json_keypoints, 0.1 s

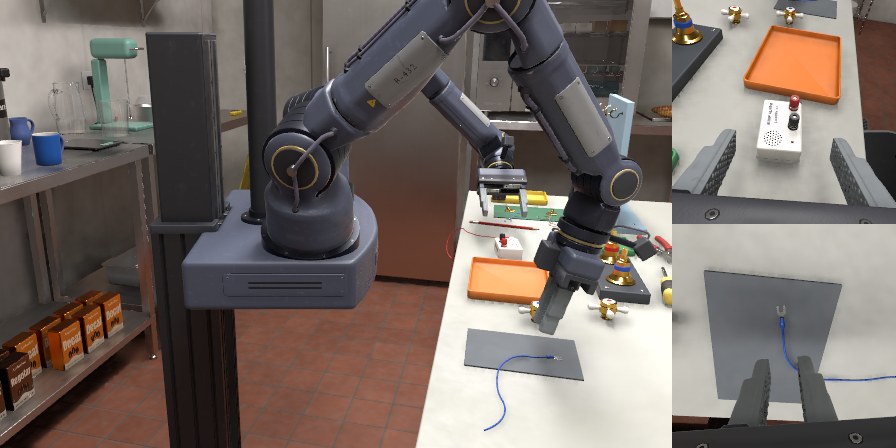R 409 -276 65, -26 2 -97, -7 -100 0, 22. L 491 249 85, -10 -86 -50, -99 11 0, 76. Base. Camera 99 -1072 453, 0 96 -29, 100 0 0
{"right": {"points": [440.0, -278.1, 180.4, 410.4, -255.2, 64.5, 407.7, -296.7, 64.5]}, "left": {"points": [502.9, 352.7, 144.5, 443.3, 254.8, 84.8, 538.7, 244.0, 84.5]}, "base": [0.0, 0.0, 0.000]}

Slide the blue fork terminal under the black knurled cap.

{"right": {"points": [443.9, -278.7, 164.3, 414.5, -255.5, 48.5, 411.2, -297.0, 48.5]}, "left": {"points": [503.3, 339.1, 118.3, 443.6, 241.8, 57.6, 538.9, 230.2, 58.3]}, "base": [0.2, 0.0, 0.000]}
